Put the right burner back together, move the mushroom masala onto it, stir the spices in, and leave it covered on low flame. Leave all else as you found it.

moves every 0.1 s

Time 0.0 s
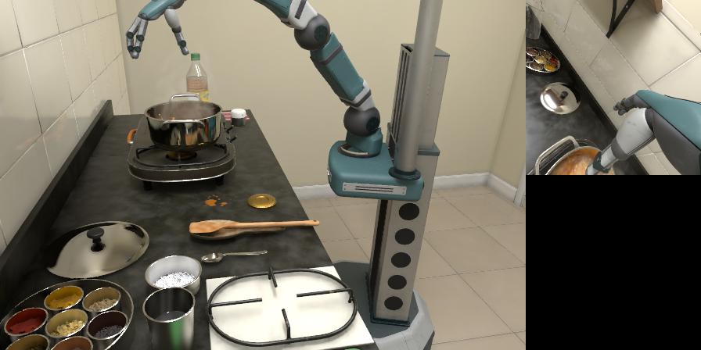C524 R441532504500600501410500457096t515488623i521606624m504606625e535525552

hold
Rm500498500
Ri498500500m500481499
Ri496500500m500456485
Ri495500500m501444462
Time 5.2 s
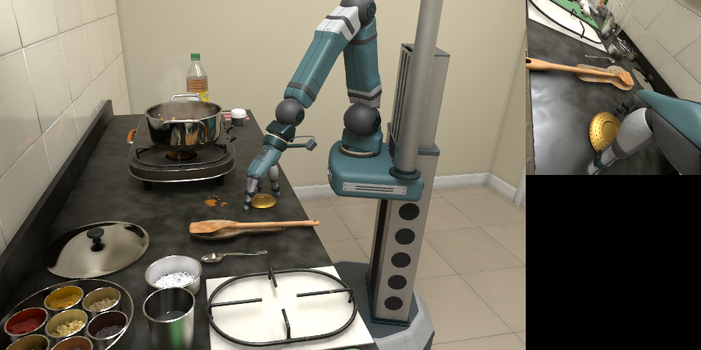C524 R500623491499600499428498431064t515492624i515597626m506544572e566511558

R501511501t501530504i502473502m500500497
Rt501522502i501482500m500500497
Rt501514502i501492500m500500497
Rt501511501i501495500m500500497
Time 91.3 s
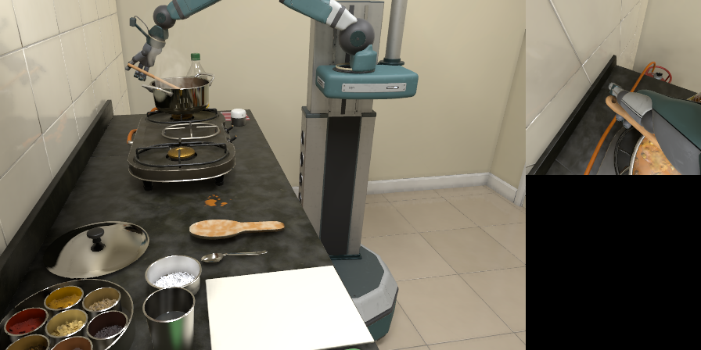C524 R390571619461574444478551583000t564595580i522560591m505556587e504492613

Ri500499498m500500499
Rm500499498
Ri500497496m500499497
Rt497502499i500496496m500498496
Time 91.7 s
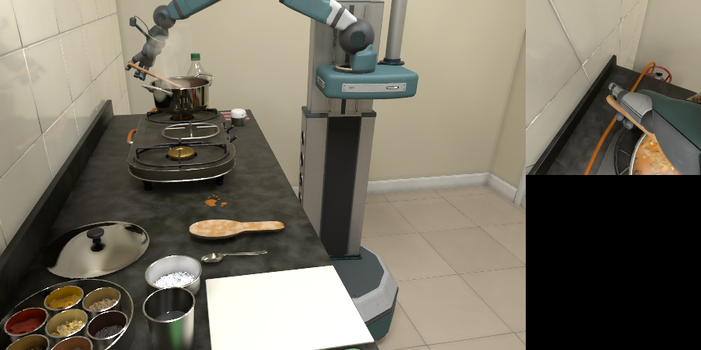C524 R390571619461574444478551583000t564595580i522559589m505554582e504492613

Rt495503499i500496495m500498495
Ri500496495m500499495
Ri500497495m500499495
Ri500497495m500499495
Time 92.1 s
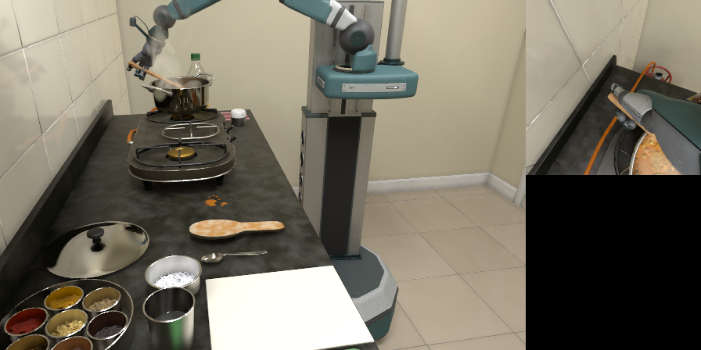C524 R390571619461574444478551583000t560598579i522555583m505551577e504492613

Rt502499501i500498495m500499495
Rt505497501i500498495m500499495
Ri500498495m500499495
Ri500498495m500500495
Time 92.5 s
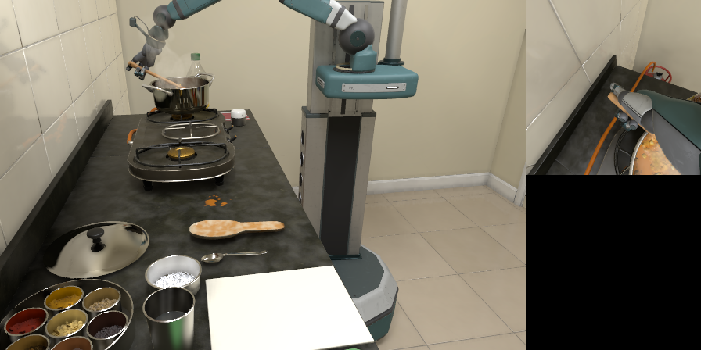C524 R390571619461574444478551583000t563597579i522552577m505549572e504492613

Ri500499495m500500495
Ri500499495m500500495
Ri500499495m500500495
Rm500500496
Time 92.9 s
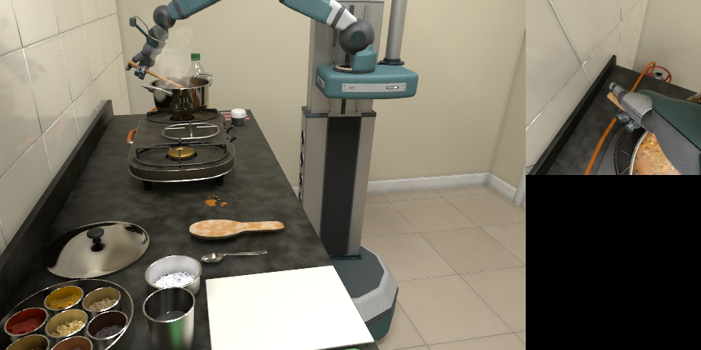C524 R390571619461574444478551583000t564596579i522550573m505549567e504492613

Ri500499496m500501496
Ri500500496m500501496
Ri500500496m500501496
Ri500500496m500501496
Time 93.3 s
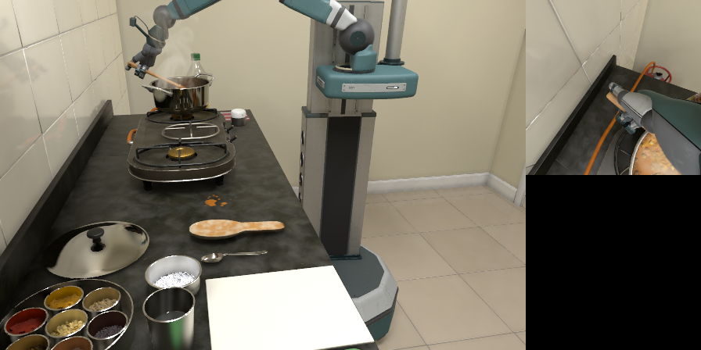C524 R390571619461574444478551583000t564596579i522549568m505549562e504492613

Ri501500496m500501496
Ri501500496m500501496
Ri501500496m500501496
Ri500501496m500501496
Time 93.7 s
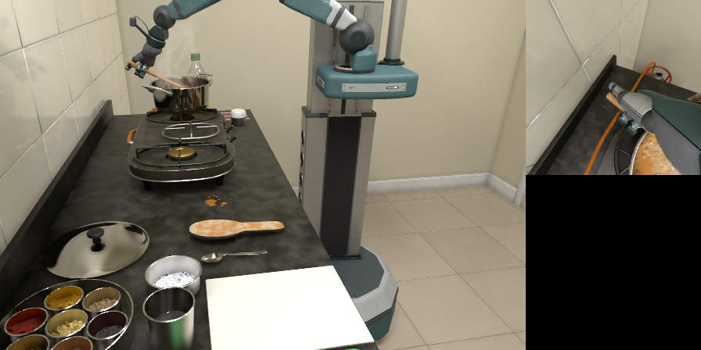C524 R390571619461574444477551583000t564596579i523548563m505548560e504492613

Ri500501496m500501496
R501500500i500501496m500501496
Rm500502496
Ri500501497m500502496
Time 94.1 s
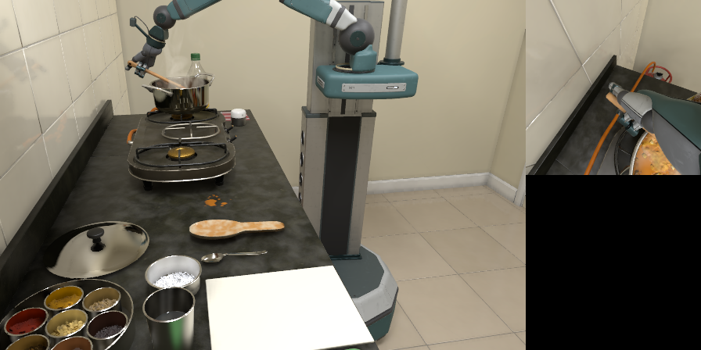C524 R390572618461573444477551583000t564596579i523547559m505547558e504492613

Ri500501497m500502496
Ri500501497m500502496
Ri500502497m500502496
Rm500502496
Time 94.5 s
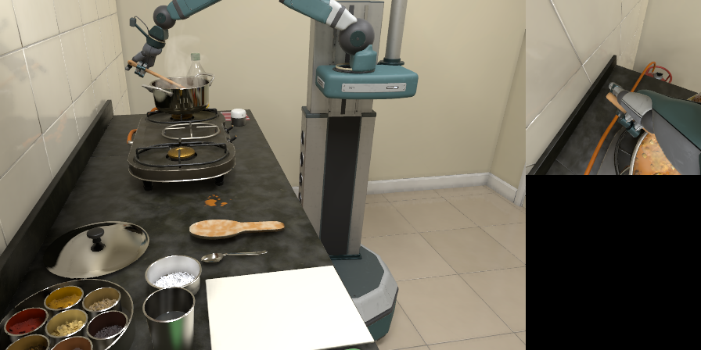C524 R390572618461574444477551583000t564596579i523547557m505546555e504492613

hold
hold
hold
hold
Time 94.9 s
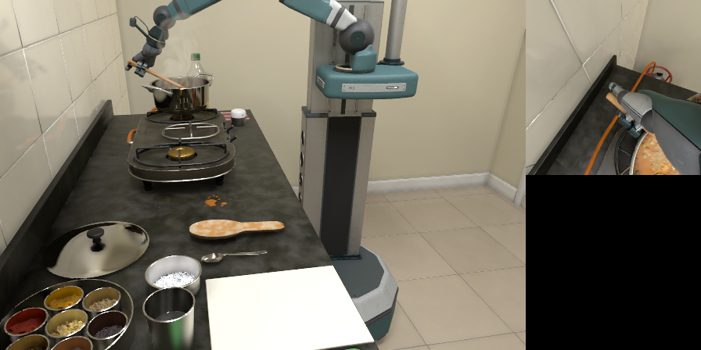C524 R390572618461573444477551583000t564596579i523546556m505545554e504492613

hold
R500486497501500505500
R500473492501499511500
R502462488501499516500
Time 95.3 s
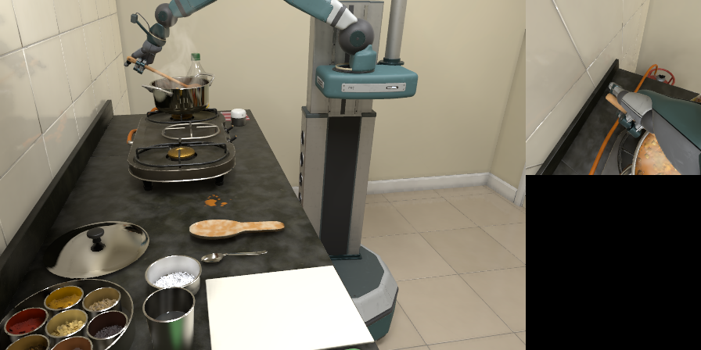C524 R389566617456571445473548583000t564596579i523546556m505545554e506488612

R504461486501499519500
R506462484501498521500
R508465484501498522500
R511468484501498522500
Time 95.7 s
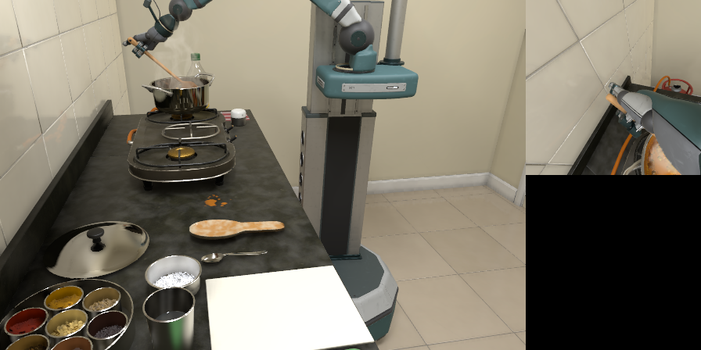C524 R391551611439557445459537584000t564596579i523546556m505545554e516475609

R513471485500499522500
R516474485500499522500
R518476485500498522500
R519479485500498521500
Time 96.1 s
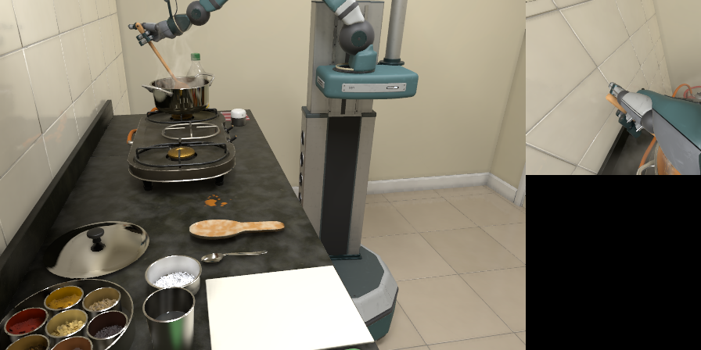C524 R397539605425536444448521583000t564596579i523546556m505545554e525467607

R519482487499498519500
R516487490499499516500
R512491492499499512500
R507496495
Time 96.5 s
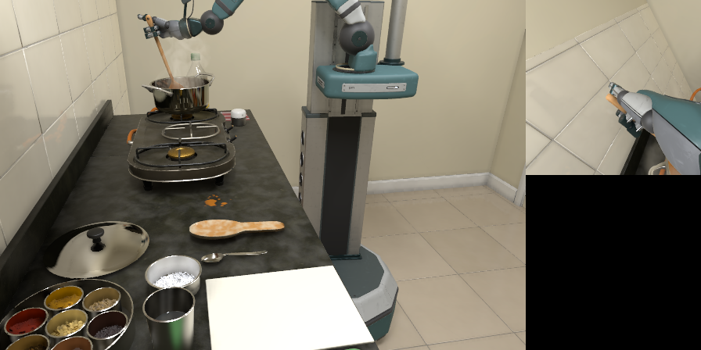C524 R403532601420518443443509582000t564596579i523546556m505545554e528465605

R502499497500500502500
R500500499500500501500
hold
R500500500
